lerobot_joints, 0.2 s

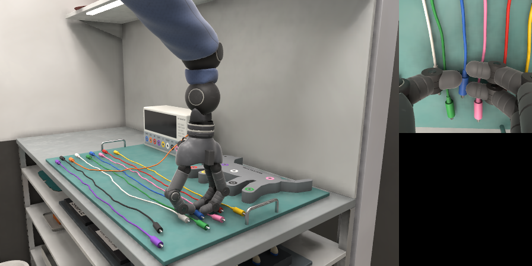R joints 85 4 -119 73 -64 5 125, 795 65 909, -5 -6 -100, 81 58 -7, 4, tips 0 -16 159, 15 10 160, -15 12 160. Torso joints 934. Base. Camera 853 -629 1230, -7 98 -19, 100 7 0
{"j1.pos": 85.3, "j2.pos": 4.4, "j3.pos": -119.0, "j4.pos": 73.2, "j5.pos": -64.4, "j6.pos": 4.9, "j7.pos": 125.3, "grip.pos": 3, "thumb_x.pos": 0.0, "thumb_y.pos": -16.2, "thumb_z.pos": 158.6, "index_x.pos": 15.2, "index_y.pos": 9.7, "index_z.pos": 159.8, "middle_x.pos": -15.2, "middle_y.pos": 11.8, "middle_z.pos": 160.4, "t1.pos": 934.4, "forward.pos": 0.0, "left.pos": 0.0, "turn_left.pos": 0.0}

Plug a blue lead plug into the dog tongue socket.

{"j1.pos": 85.2, "j2.pos": 4.6, "j3.pos": -119.0, "j4.pos": 73.4, "j5.pos": -64.1, "j6.pos": 4.5, "j7.pos": 125.3, "grip.pos": 3, "thumb_x.pos": 0.0, "thumb_y.pos": -17.3, "thumb_z.pos": 158.5, "index_x.pos": 15.2, "index_y.pos": 4.7, "index_z.pos": 159.8, "middle_x.pos": -15.2, "middle_y.pos": 13.0, "middle_z.pos": 160.1, "t1.pos": 934.2, "forward.pos": 0.0, "left.pos": 0.0, "turn_left.pos": 0.0}
